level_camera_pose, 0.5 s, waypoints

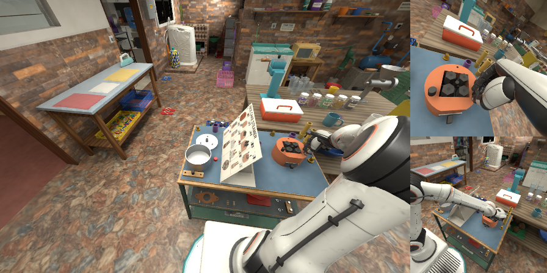R 575 597 488, -3 99 9, 57 -6 82, 7, tips 21 50 177, 34 78 178, 9 78 177, -15 61 80, -31 59 72. Base. Camera 730, 0 70 71, 100 0 0
R644649372497599509557494582007t500500500i500500500m500500500r500500500l500500500 B500500500

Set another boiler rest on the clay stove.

R644650372497599510557494582013t501496500i500503500m500503500l501499500
